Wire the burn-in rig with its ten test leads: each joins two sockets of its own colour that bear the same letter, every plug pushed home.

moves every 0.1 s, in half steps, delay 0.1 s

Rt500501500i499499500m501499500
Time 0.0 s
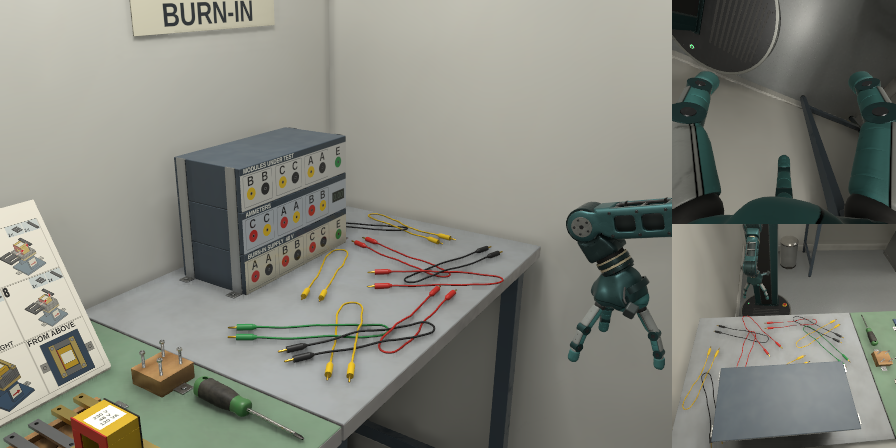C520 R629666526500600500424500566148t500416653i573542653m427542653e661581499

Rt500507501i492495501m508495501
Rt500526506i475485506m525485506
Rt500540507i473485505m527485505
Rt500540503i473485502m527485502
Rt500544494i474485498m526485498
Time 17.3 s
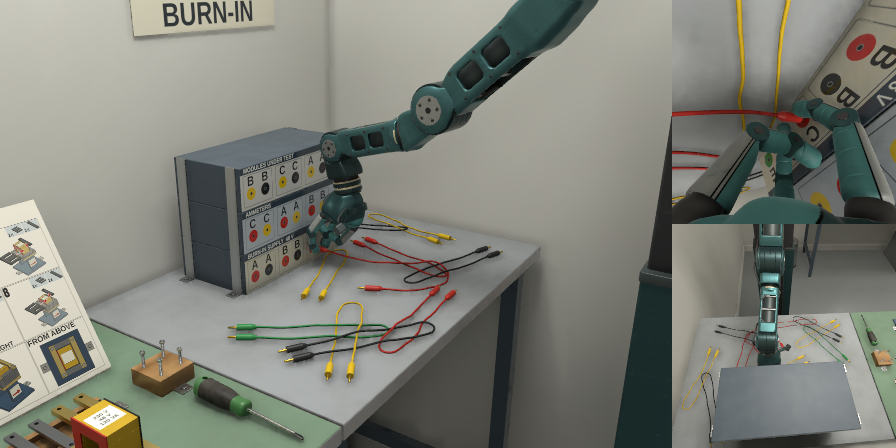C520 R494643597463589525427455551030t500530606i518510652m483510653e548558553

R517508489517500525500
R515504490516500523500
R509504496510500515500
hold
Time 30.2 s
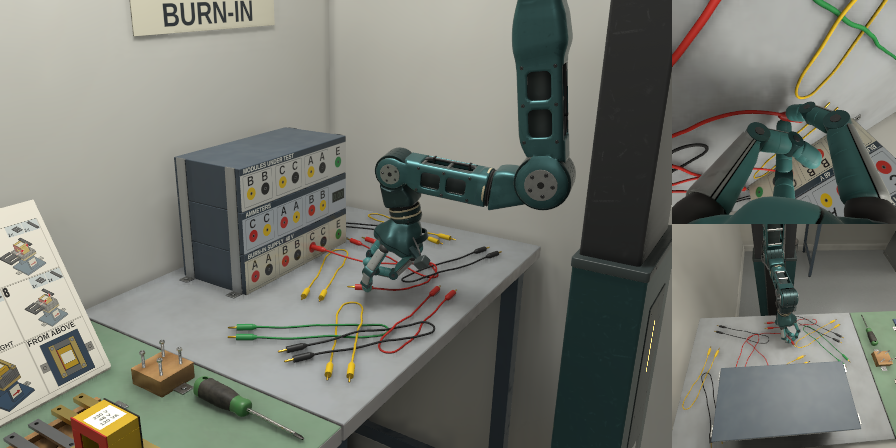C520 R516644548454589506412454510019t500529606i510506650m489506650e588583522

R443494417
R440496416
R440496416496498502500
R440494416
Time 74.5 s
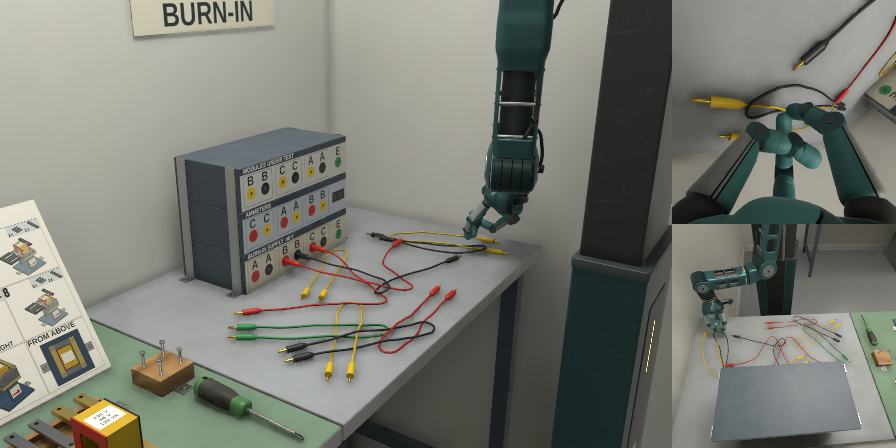C520 R579641612452584525425446538012t500530606i510506653m499501648e579583540

Rm486508504
hold
Rm496502501
hold
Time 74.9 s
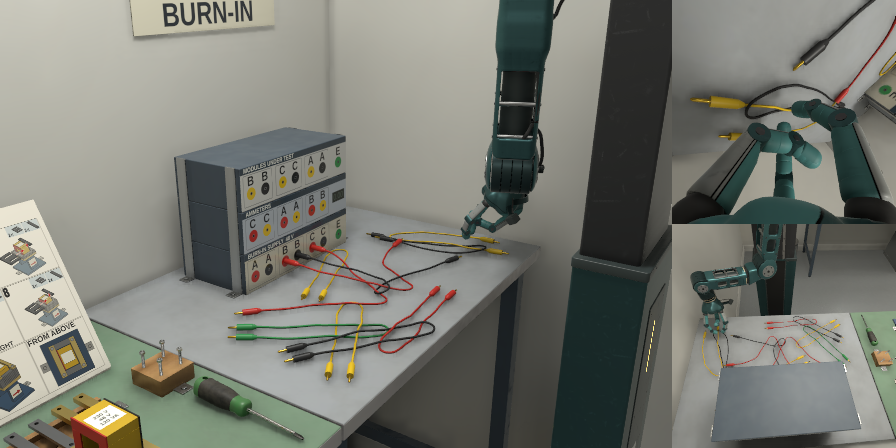C520 R579641612452584525425446538028t500529606i517510652m484509652e579583540

hold
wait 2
R478492504500510500500
R454486507499524498500
R445490505499538498500
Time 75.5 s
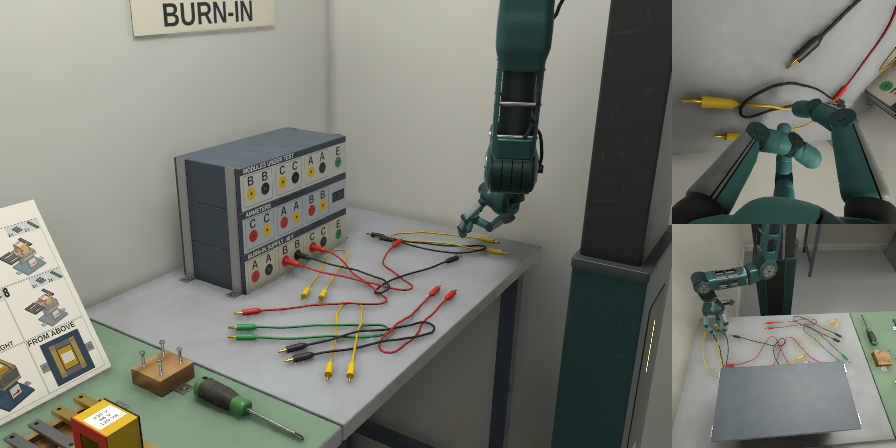C520 R576640612453584527427446542029t500530606i517510652m483510652e578583539

R445496505497550499500
R446498504497554499500
R451500504497554499500
R453500505497556499500
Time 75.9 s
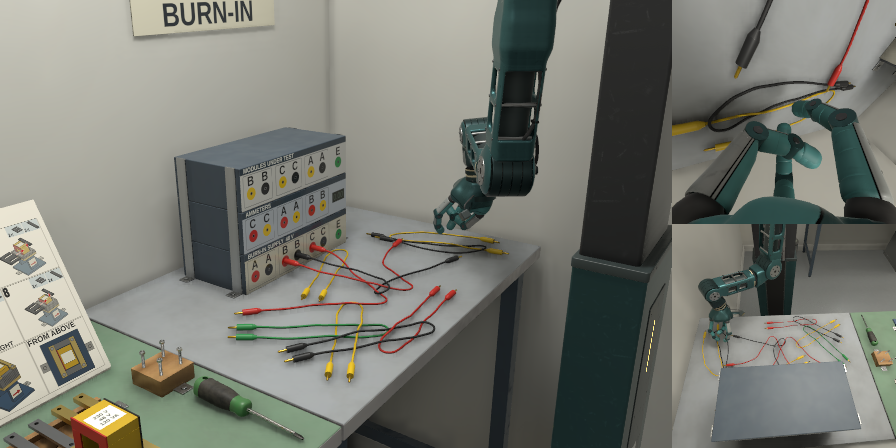C520 R564639614468585541447448567029t500530606i517510652m483510652e576583536

R456500506497556499500
R456500506497554499500
R454500507496554500500
R454502507496556500500
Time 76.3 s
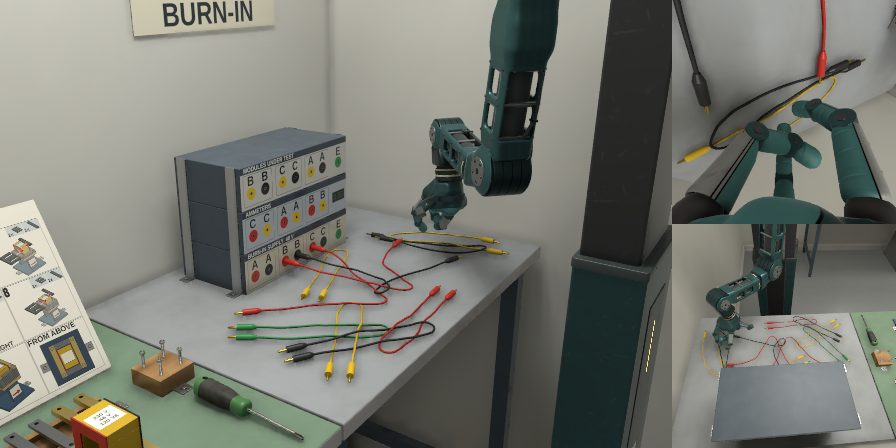C520 R555639615488587548478450584029t500529606i517510652m483510652e573583537

R455502509496556500500
R453502510496554502500
R450502512496554502500
R446506513496554502500
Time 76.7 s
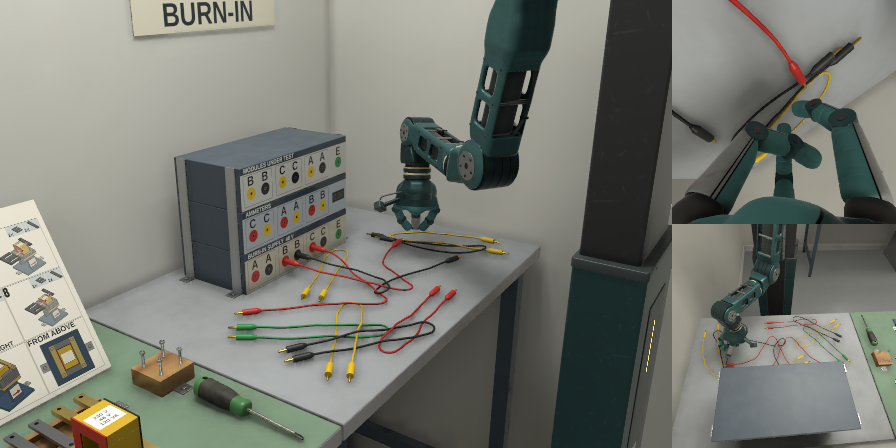C520 R545640617508588547514453587029t500530606i517510652m483510652e569582544

R446508513496550502500
R458516510498536501500
R472520507499520503500
R488514504
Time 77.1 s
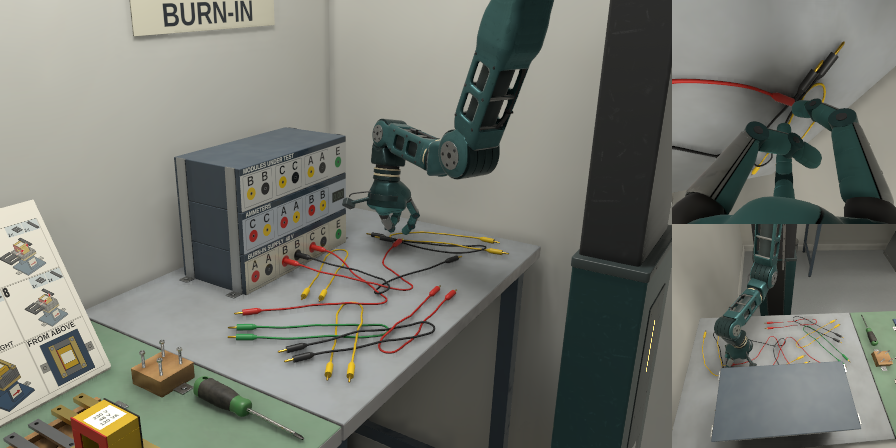C520 R535643619522589540541454579029t500529606i517510652m483510652e562579552

hold
hold
R500500500500500500500
R500500500
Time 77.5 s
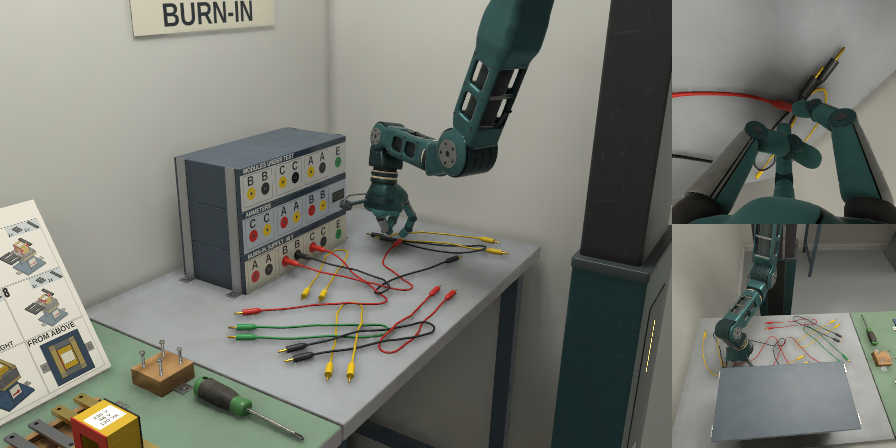C520 R534644619522589540543455578029t500530606i517510652m483510652e561578553

R500502500
R501516497
R500528496500502500500
R500528496
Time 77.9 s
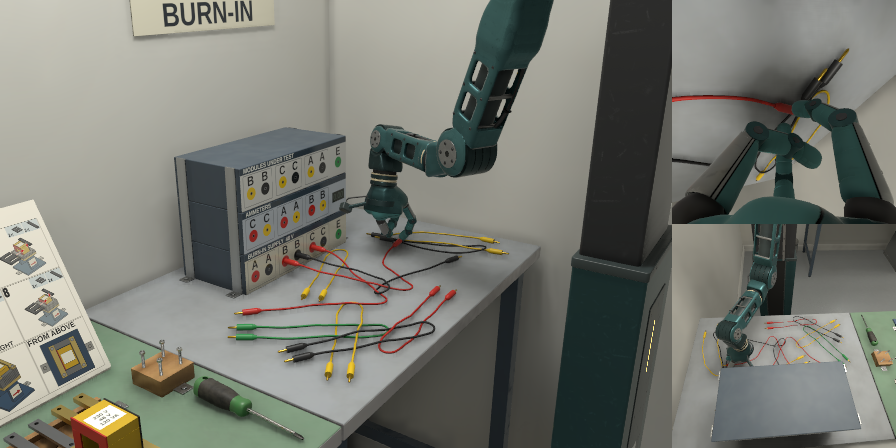C520 R534646619522589539543455578029t500530606i517510652m483510652e561578553

R499518498
R498510501
R498504501
R500502500
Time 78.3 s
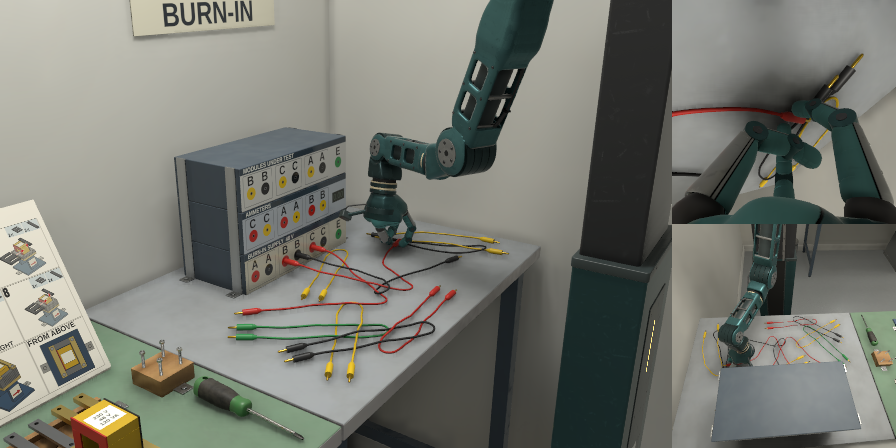C520 R534650619522589539543455578029t500529606i517510652m483510652e560578553

hold
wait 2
Ri481489492m518489492
Ri478487486m522487486
Ri479488485m521488485
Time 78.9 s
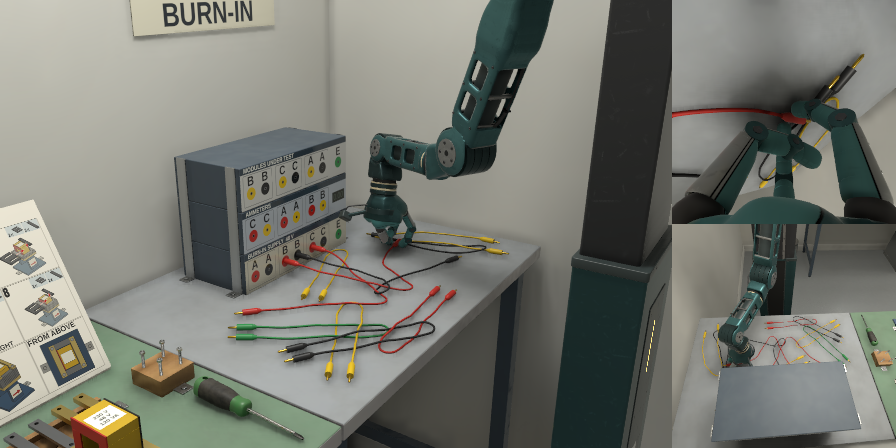C520 R534650619522589539544455578023t500530606i513507651m487507651e561578553

Ri479488484m521488484
hold
hold
hold
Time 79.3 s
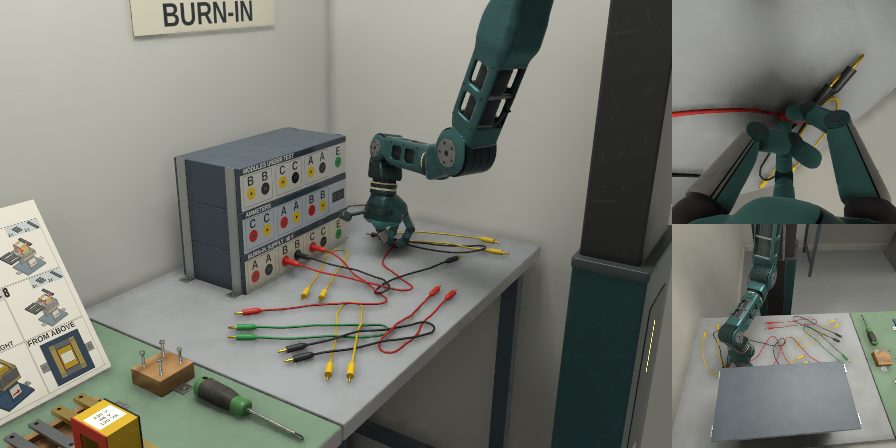C520 R534650619522589539544455578019t500529606i510506650m489506650e561578553

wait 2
R497476499502488499500
R494456496500476500500
R487462496500462500500
R480478496500450500500
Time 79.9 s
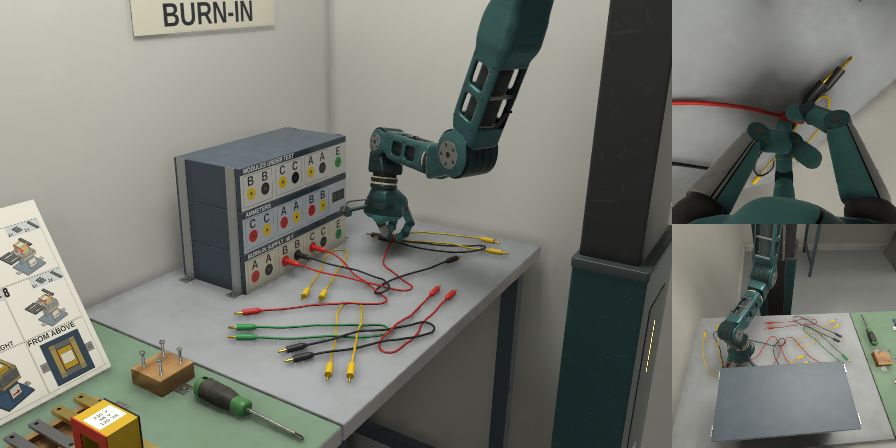C520 R533645619518589541536455581019t500530606i510506650m489506650e561578552

R478490496500444500500
R477498498499444498500
R478506500499446498500
R479512502500446500500
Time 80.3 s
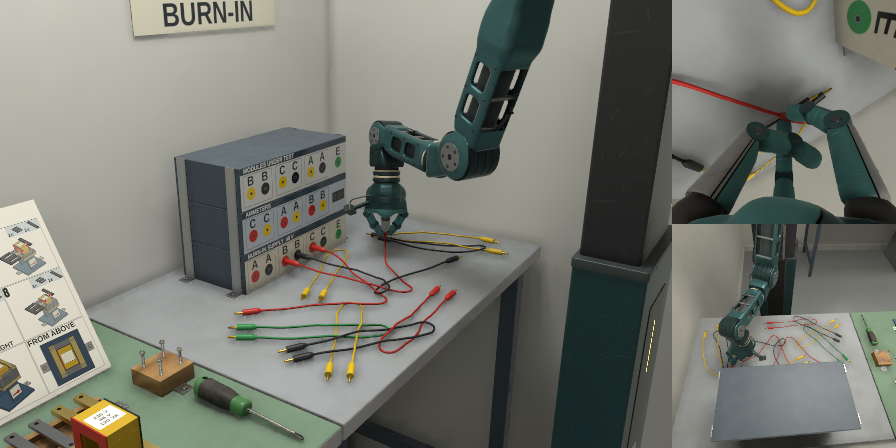C520 R528642618501589545501455589019t500529606i510506650m490506650e561579551

R485522501500454500500
R490530503500466500500
R494530501500482500500
R498522501
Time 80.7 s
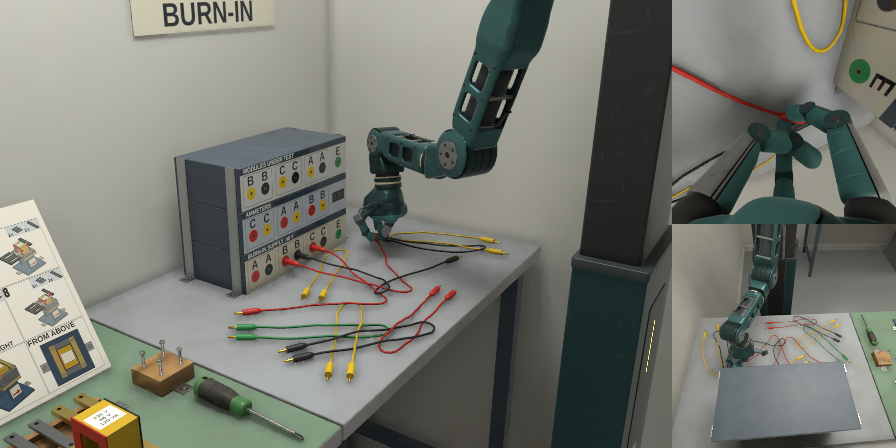C520 R524647618486589543471455584019t500530606i510506650m490506650e560578552

R500510500
R500502500500500500500
hold
hold
Ri496498496m504498496
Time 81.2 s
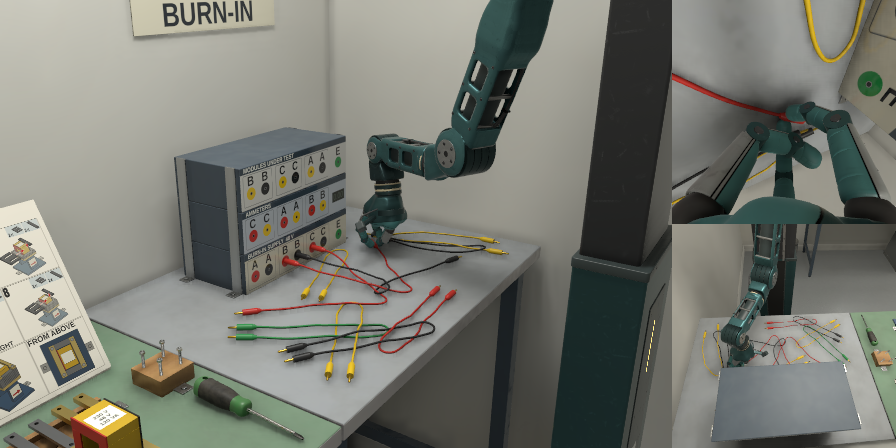C520 R524650618485589542469455584019t500530606i510506650m489506650e560578553

Ri511506498m489506498
hold
Ri512507499m488507499
Ri504502503m496502503
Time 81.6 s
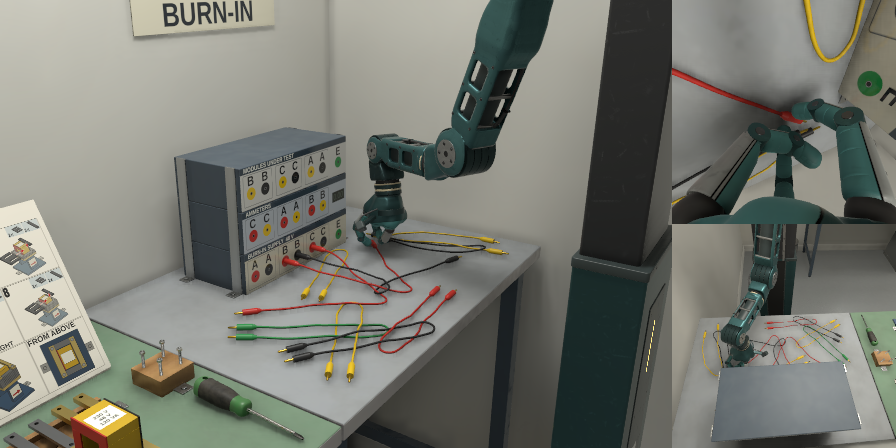C520 R524650618485589542469455584032t500530606i518511648m481511648e560578553

Ri499499504m502499504
Ri496498504m504497504
Ri496498502
hold
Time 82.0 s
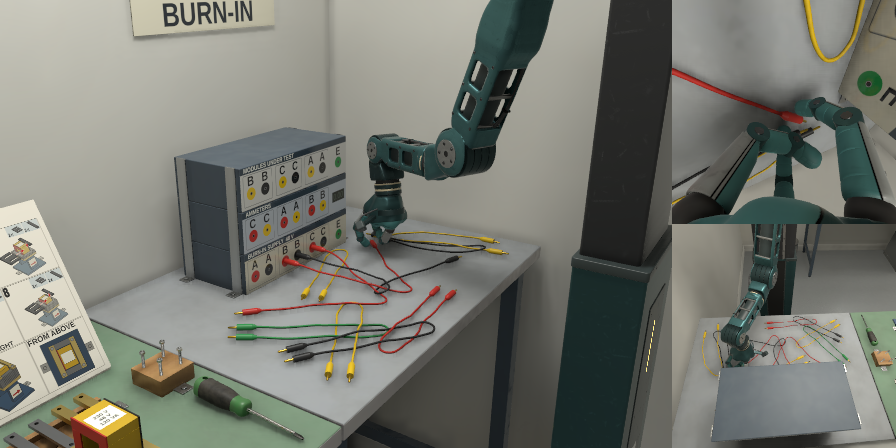C520 R524650618485589542469455584033t500530606i519511652m481511652e560578553

Rm502499500
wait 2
R504480504500490500500
R511462508500478500500
R519464515500464500500
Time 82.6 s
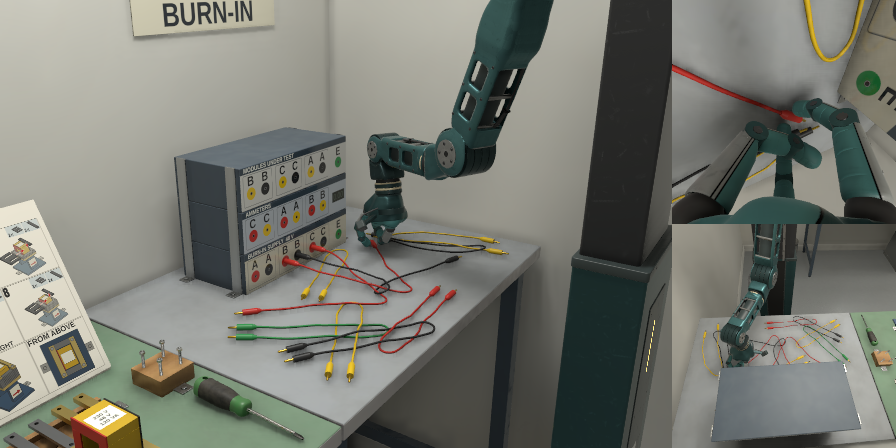C520 R524648619483589542466455583030t500530606i517510652m483510652e560578553

R524474521500454500500
R527482527500450500500
R528490529500450500500
R529494530500450500500
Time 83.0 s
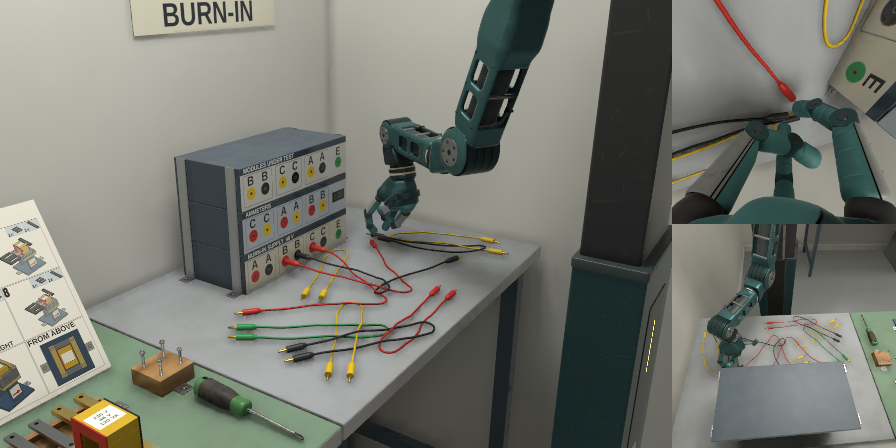C520 R528642623471589534442455568030t500529606i517510652m483510652e563578555

R529498530500452500500
R521508525502464499500
R514518515502480499500
R508514507499492498500
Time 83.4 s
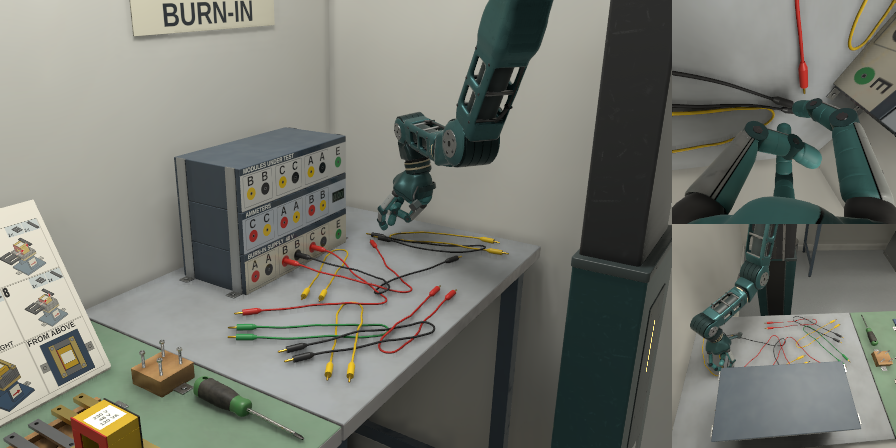C520 R534642629460589523423454545030t500530606i517510652m483510652e564575561

hold
hold
hold
R519516470503512501500
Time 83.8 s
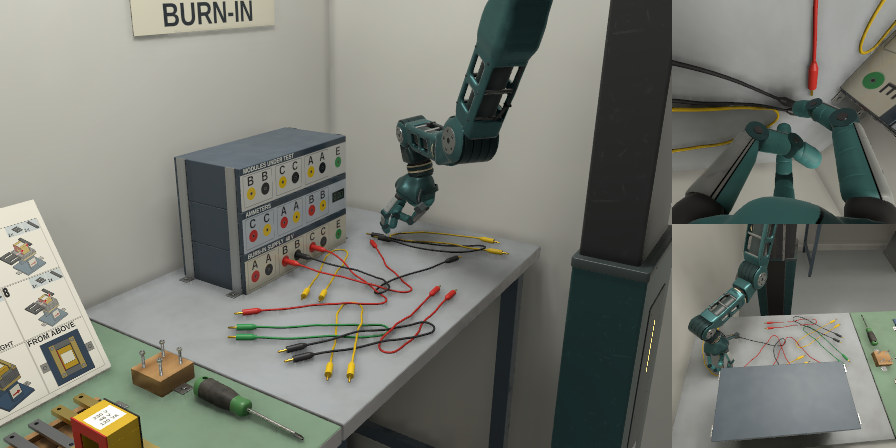C520 R535644630460589521421455542030t500530606i517510652m483510652e564575563

R538532447501522502500
R530530458500516500500
R511518486
R501512497
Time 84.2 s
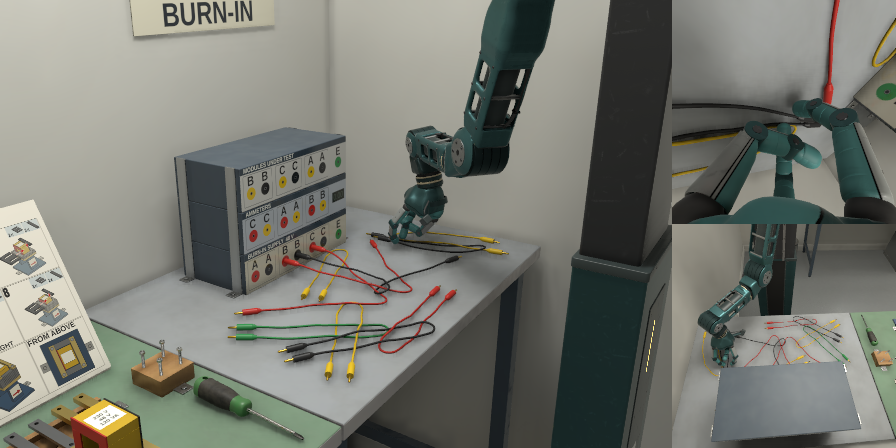C520 R540648623462589526426454550030t500530606i517510652m483510652e567579554

R497506504
R496502509
R496500513
R496500515
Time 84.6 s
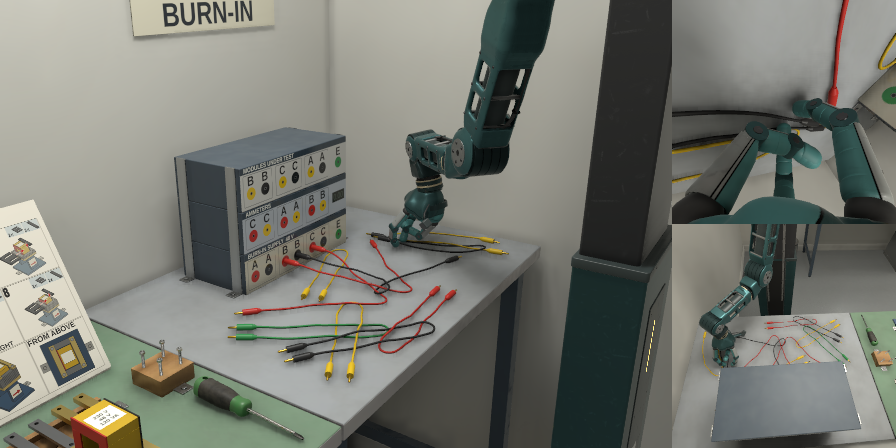C520 R540650623463589526426455550030t500530606i517510652m483510652e567578555

R495498516
R490500516
R482502513
R480500514
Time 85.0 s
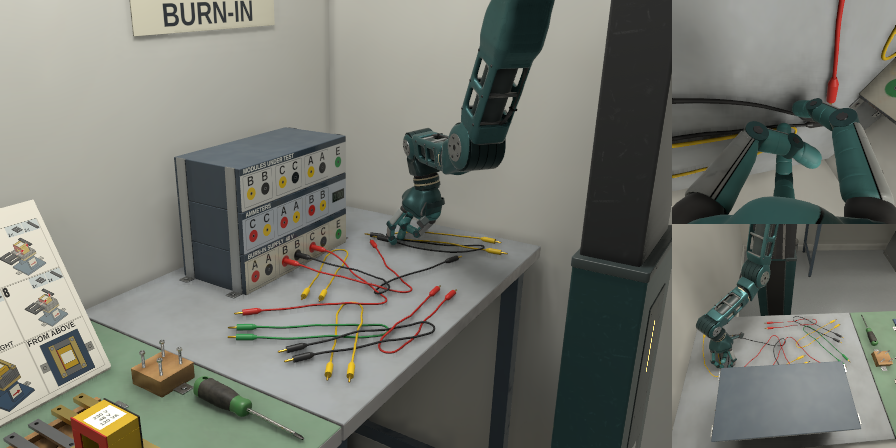C520 R539650626463589526426455550029t500529606i517510652m483510652e566577559

R479500513
R480500514
R481500512
R487500504
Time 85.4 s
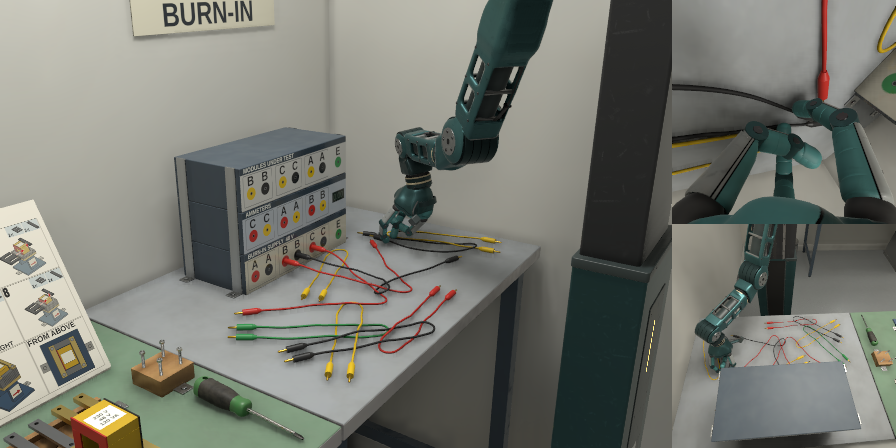C520 R534650629463589526426455550029t500530606i517510652m484509652e563575563

R494500496
R497500495
hold
R504500498
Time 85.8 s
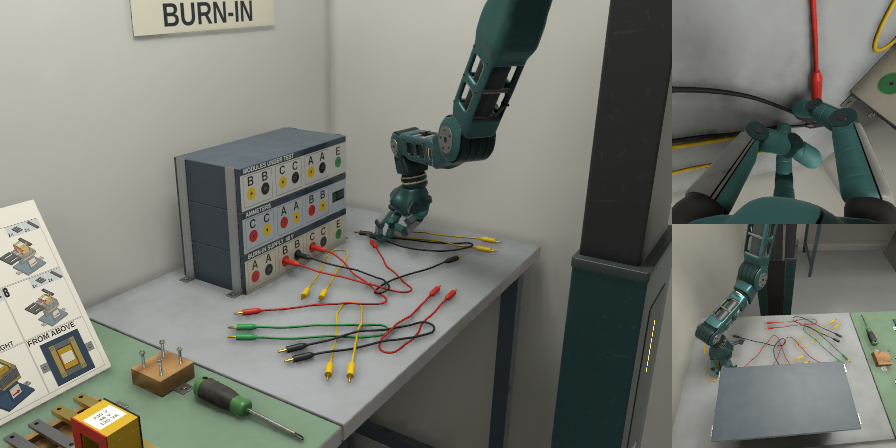C520 R532650630463589526426455550029t500529606i517510652m483510652e562574563

R506500499
hold
hold
hold
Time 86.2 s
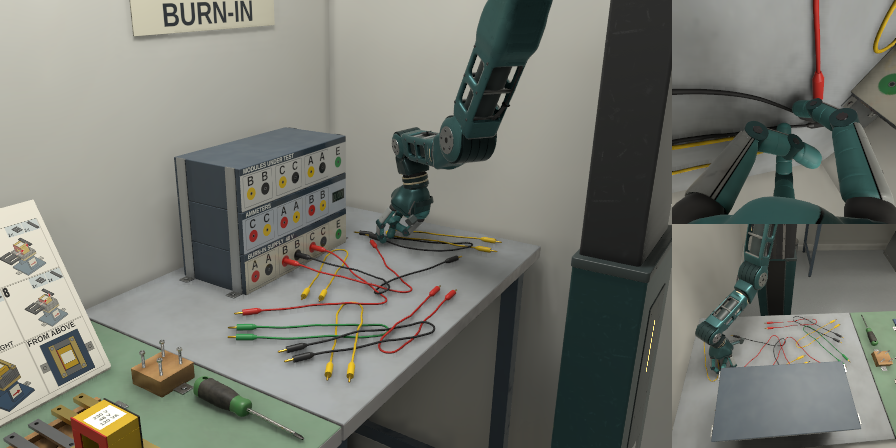C520 R533650629463589526426455550029t500530606i517510652m483510652e563574563

R500488500
R500476500
R502470499
R503472496
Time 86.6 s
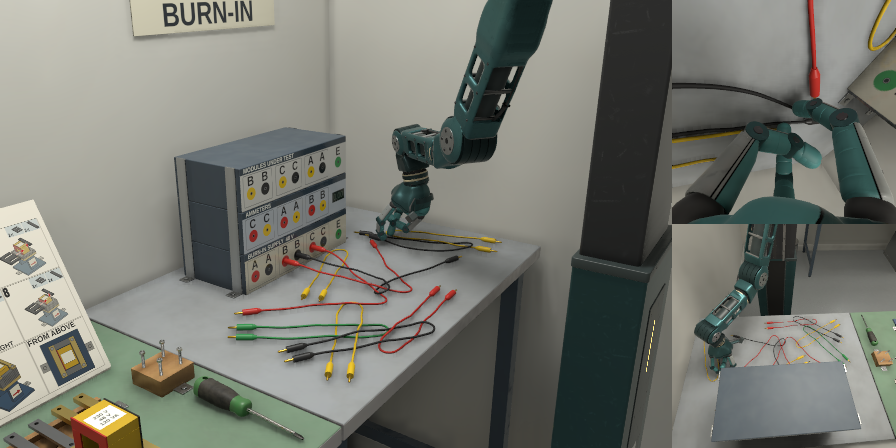C520 R533647629463589526426455550029t500530606i517510652m483510652e563575562

R503484496
hold
hold
hold
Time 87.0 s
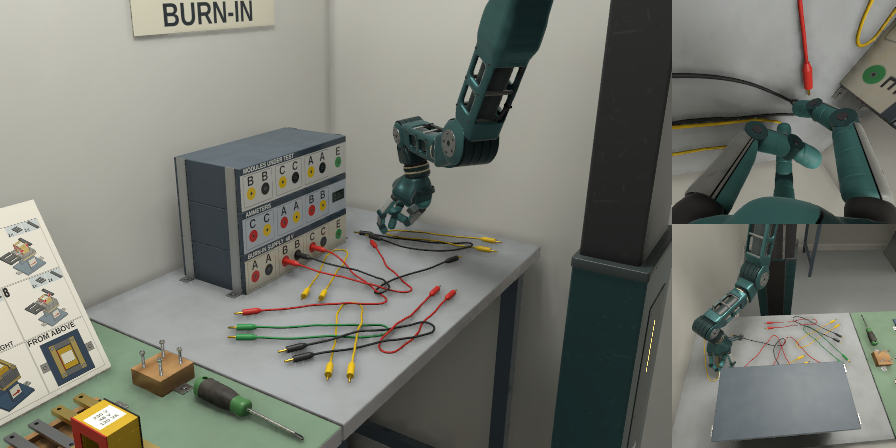C520 R534644629463589526426455550029t500530606i517510652m483510652e564575561

R485496505500512500500
R473494509500522500500
R471498510500524500500
R473504509500522500500
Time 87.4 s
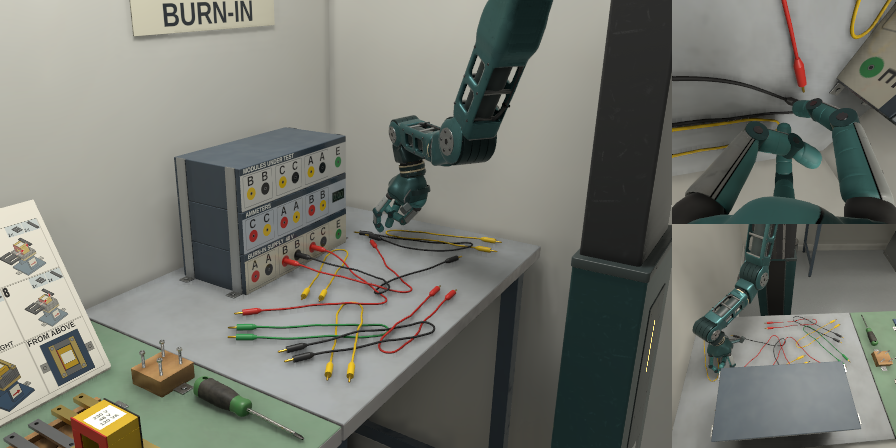C520 R531643630465589529430455556029t500530606i517510652m483510652e562575562

R485502505
R496500500500504500500
R500500500
hold
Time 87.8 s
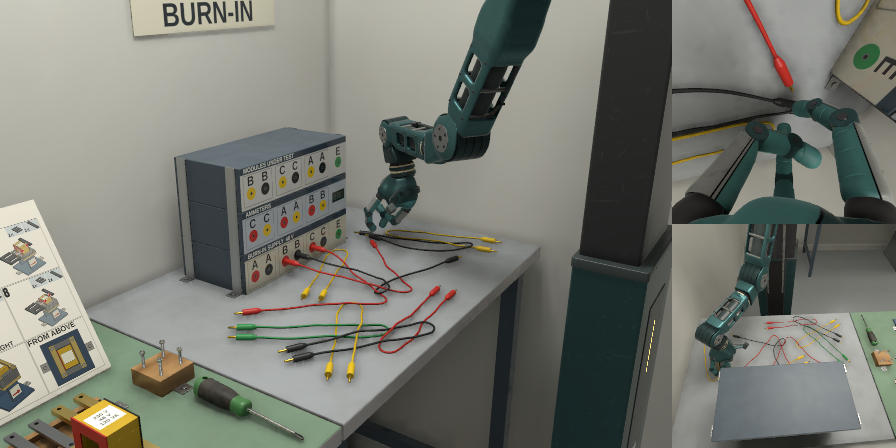C520 R527643631468589532436455563029t500529606i517510652m483510652e560574564

R502502499501498502500
R505516493501492502500
R511530486498488501500
R510528488
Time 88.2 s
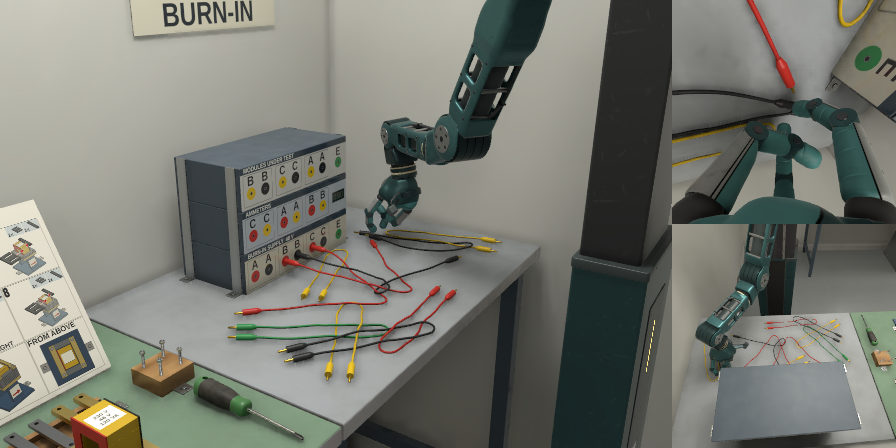C520 R528645631467589532435454561029t500530606i517510652m483510652e560574563

R503520496500496500500
R500512500
hold
R496502506
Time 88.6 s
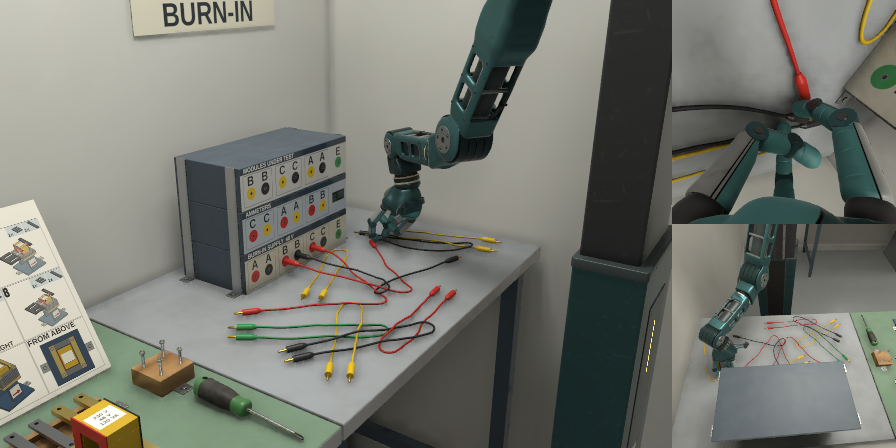C520 R529650629465589530433454558029t500529606i517510652m483510652e561574563

R493500513
R495498512
hold
R497500499
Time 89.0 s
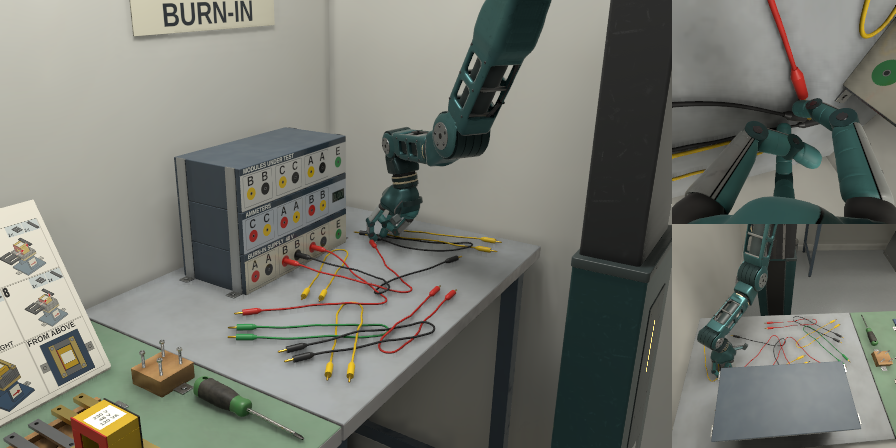C520 R528650631465589530433454558029t500530606i517510652m483510652e560573565

hold
R497500499
hold
hold
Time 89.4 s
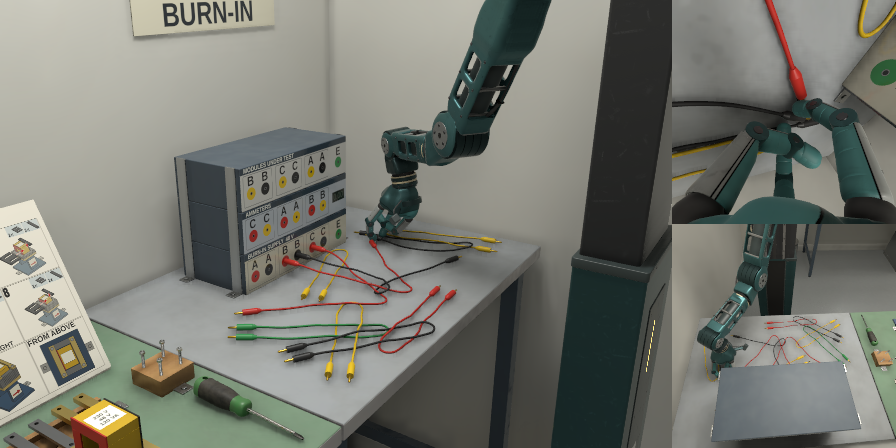C520 R528650631466589530433455558029t500530606i517510652m483510652e560573566

hold
hold
hold
hold
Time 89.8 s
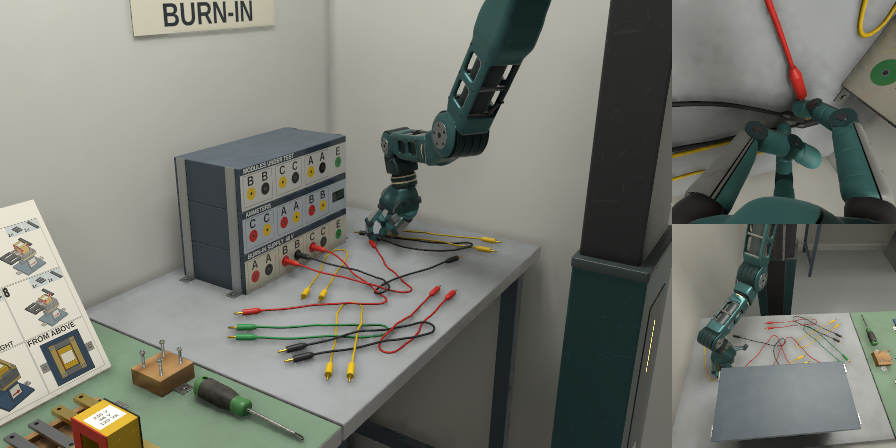C520 R528650631466589530433455558029t500530606i517510652m483510652e560573566

hold
hold
Ri491495500m509495500
Ri478487486m522487486
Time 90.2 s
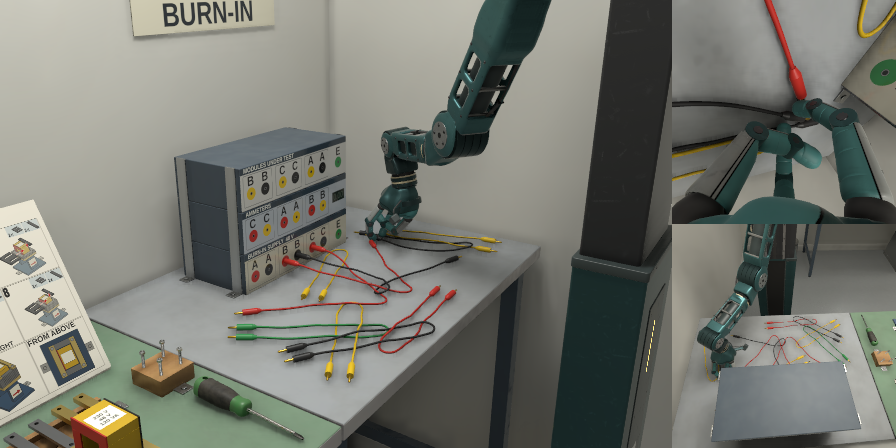C520 R527650631466589530433455558029t500530606i517510652m483510652e560573566

Ri478487486m522487486
Ri479488484m521488484
Ri479488484m521488484
hold
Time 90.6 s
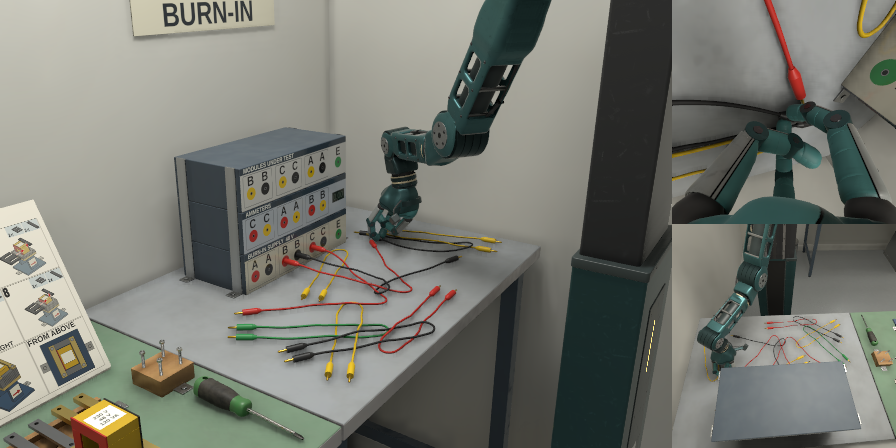C520 R528650631465589530433454558019t500529606i511506650m490506650e560573566

hold
hold
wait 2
R513480487505500506500
R530456470512500514500
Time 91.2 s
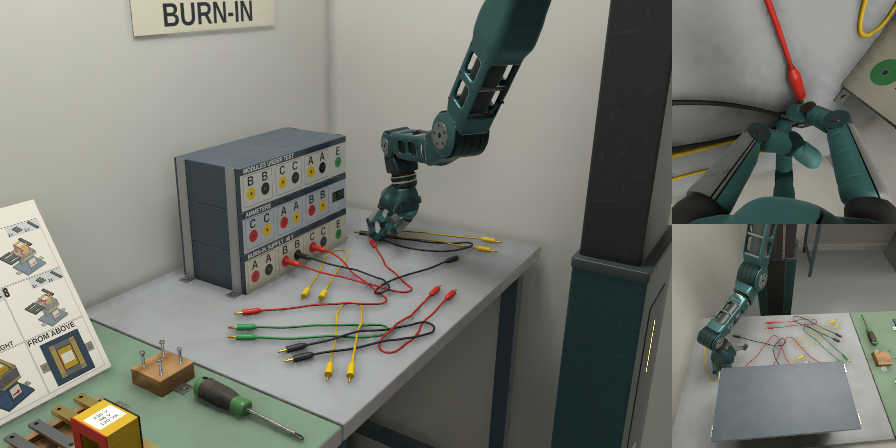C520 R528650631465589530433454558019t500530606i511506650m490506650e560573566

R541446453521498523500
R545446442527496531500
R537446430530496534500
R521448425528494533500
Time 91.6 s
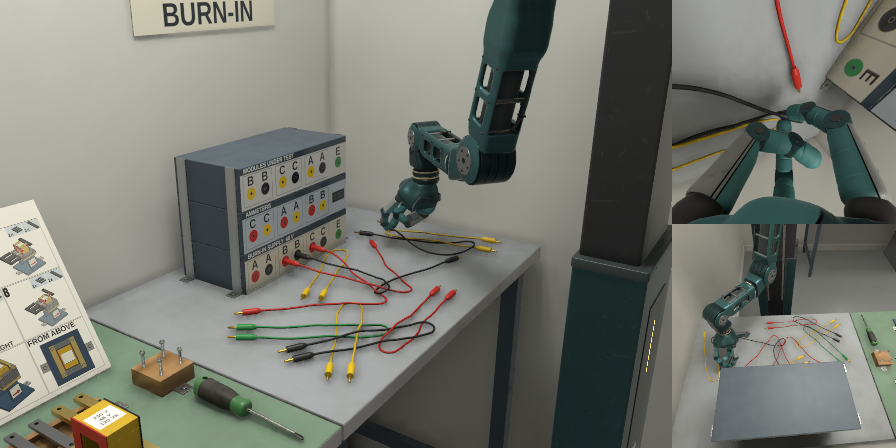C520 R535639622451578540441437550019t500530606i510506650m490506650e570582544

R480466429517494521500
R441488440504494503500
R417506454492494488500
R410516467484494481500
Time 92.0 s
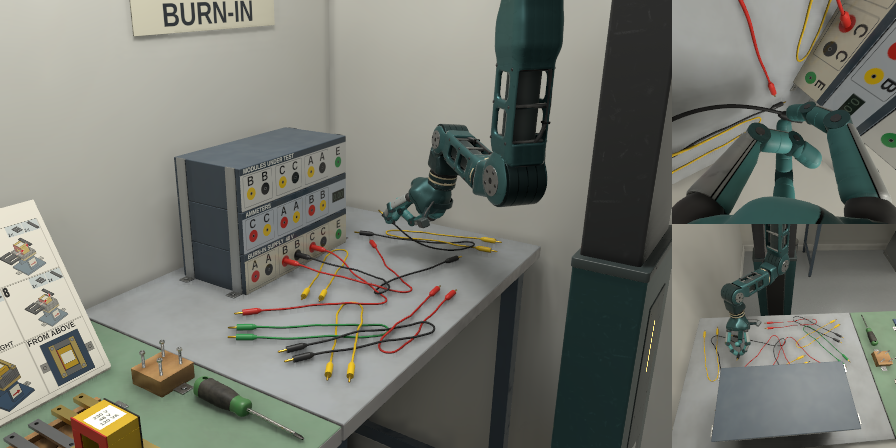C520 R531631607440565547449424539019t500529606i510506650m490506650e576584525

R411522473481496476500
R414524476479496472500
R433528491477496471500
R457532508478498473500
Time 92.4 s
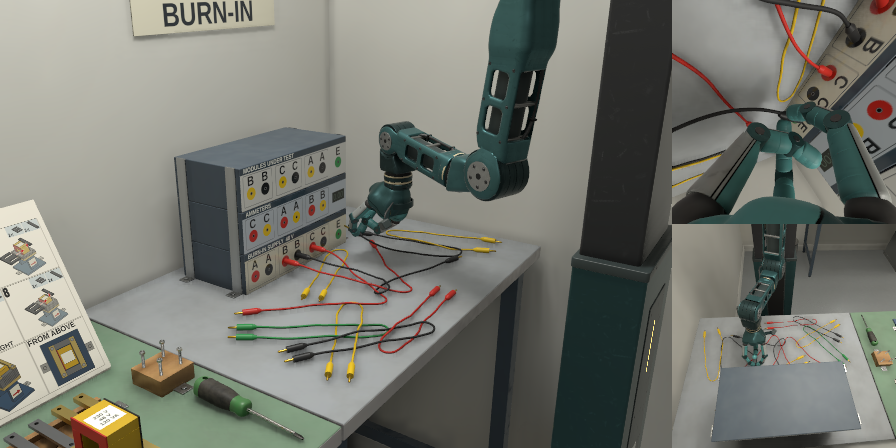C520 R512636600451580536435440546019t500530606i510506650m490506650e569583536

R474528515487498482500
R482520513
R491512509
R499504503500500500500
